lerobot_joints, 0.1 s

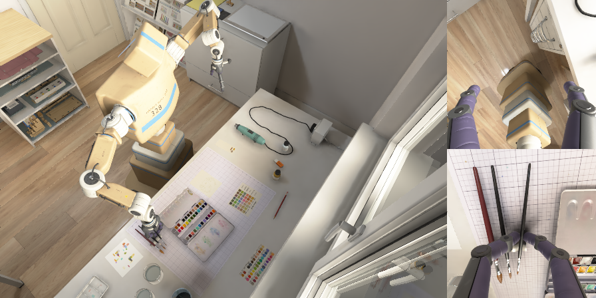R joints 105 77 -114 88 -74 1 33, 344 -561 19, 7 -3 -100, 37 93 0, 4, tips 0 -10 147, 0 10 147. L joints 150 58 -125 141 -79 29 -53, 264 344 176, 0 0 -100, 77 -64 0, 126, tips 0 75 146, 0 -74 147. Torso joints 394. Base. Camera 775 -842 1406, -19 51 -84, 92 39 2
{"right_j1.pos": 105.3, "right_j2.pos": 77.0, "right_j3.pos": -113.9, "right_j4.pos": 88.2, "right_j5.pos": -74.0, "right_j6.pos": 0.6, "right_j7.pos": 32.8, "right_grip.pos": 3, "right_thumb_x.pos": 0.0, "right_thumb_y.pos": -10.2, "right_thumb_z.pos": 146.7, "right_index_x.pos": 0.0, "right_index_y.pos": 10.2, "right_index_z.pos": 147.1, "left_j1.pos": 150.2, "left_j2.pos": 58.3, "left_j3.pos": -124.9, "left_j4.pos": 140.8, "left_j5.pos": -78.7, "left_j6.pos": 29.3, "left_j7.pos": -53.4, "left_grip.pos": 100, "left_thumb_x.pos": 0.0, "left_thumb_y.pos": 74.6, "left_thumb_z.pos": 146.0, "left_index_x.pos": 0.0, "left_index_y.pos": -74.1, "left_index_z.pos": 146.5, "t1.pos": 394.5, "forward.pos": 0.0, "left.pos": 0.0, "turn_left.pos": 0.0}

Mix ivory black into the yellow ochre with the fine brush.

{"right_j1.pos": 105.2, "right_j2.pos": 76.9, "right_j3.pos": -114.0, "right_j4.pos": 88.2, "right_j5.pos": -73.7, "right_j6.pos": 0.7, "right_j7.pos": 32.8, "right_grip.pos": 0, "right_thumb_x.pos": 0.0, "right_thumb_y.pos": -3.2, "right_thumb_z.pos": 142.7, "right_index_x.pos": 0.0, "right_index_y.pos": 1.2, "right_index_z.pos": 142.1, "left_j1.pos": 150.2, "left_j2.pos": 58.3, "left_j3.pos": -124.9, "left_j4.pos": 140.8, "left_j5.pos": -78.7, "left_j6.pos": 29.3, "left_j7.pos": -53.5, "left_grip.pos": 100, "left_thumb_x.pos": 0.0, "left_thumb_y.pos": 74.6, "left_thumb_z.pos": 146.0, "left_index_x.pos": 0.0, "left_index_y.pos": -74.1, "left_index_z.pos": 146.5, "t1.pos": 394.4, "forward.pos": 0.1, "left.pos": 0.0, "turn_left.pos": 0.0}
